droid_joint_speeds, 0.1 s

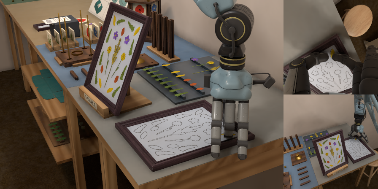R joints 4 59 -22 88 29 39 81, 755 -246 13, -2 -1 -100, -51 -86 2, 8, tips 0 -18 158, 30 115 165, 0 14 160, -30 117 163. Torso joints 618. Camera 252 -1013 560, 30 85 -44, 93 -36 -4

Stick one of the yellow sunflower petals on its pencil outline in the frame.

[0.11, -0.05, 0.17, 0.05, 0.13, -0.09, -0.11, 0.89, 0.000, 0.000, 0.000, 0.000, 0.012, -0.013, 0.000, 0.000, 0.000, 0.000, 0.010, -0.008, 0.000]
